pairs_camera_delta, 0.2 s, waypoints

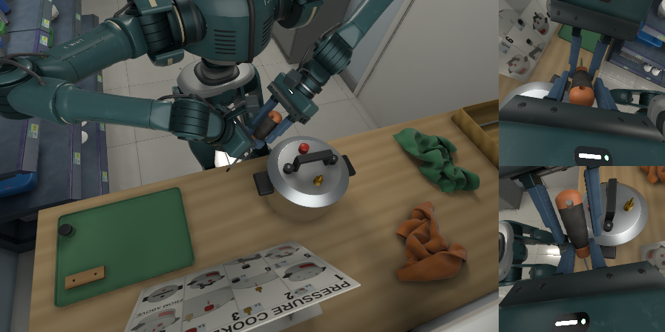R 13 -65 605, 55 7 84, 52 75 -40, 26. L 34 -86 595, -63 65 43, -51 -76 41, 48. Base. Camera 1552, 7 -51 -86

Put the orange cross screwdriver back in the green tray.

R: position x=+0 y=+0 z=+0 grip=-26 | L: position x=+1 y=-2 z=-1 rotation rx=+0.0 ry=+0.0 rz=+0.1
